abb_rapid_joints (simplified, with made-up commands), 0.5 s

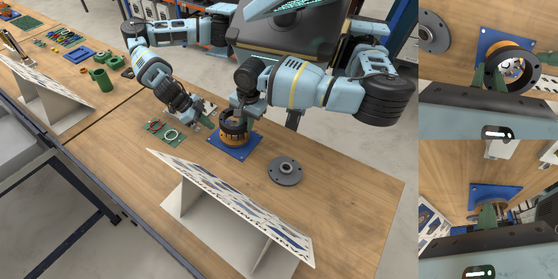R joints 132 61 -110 122 -55 53 -60, 399 -150 882, -18 64 -75, -97 -26 1, 0. L joints 136 12 -93 110 -77 85 -94, 385 -17 927, 0 1 -100, -21 -98 -1, 18. Torso joints 342. Base. Camera 907 148 1522, -54 -33 -77, -45 89 -7
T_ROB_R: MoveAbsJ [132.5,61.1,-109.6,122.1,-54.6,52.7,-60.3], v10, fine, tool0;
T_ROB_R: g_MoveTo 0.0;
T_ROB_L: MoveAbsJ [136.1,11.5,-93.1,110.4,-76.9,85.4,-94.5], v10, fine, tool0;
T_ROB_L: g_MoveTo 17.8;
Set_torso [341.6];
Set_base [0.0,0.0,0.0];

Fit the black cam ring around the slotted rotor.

T_ROB_R: MoveAbsJ [132.2,60.3,-109.7,122.5,-55.3,51.7,-59.4], v10, fine, tool0;
T_ROB_L: MoveAbsJ [135.3,12.7,-92.8,111.5,-78.0,83.6,-93.9], v10, fine, tool0;
T_ROB_L: g_MoveTo 0.0;
Set_base [0.0,-0.1,0.0];
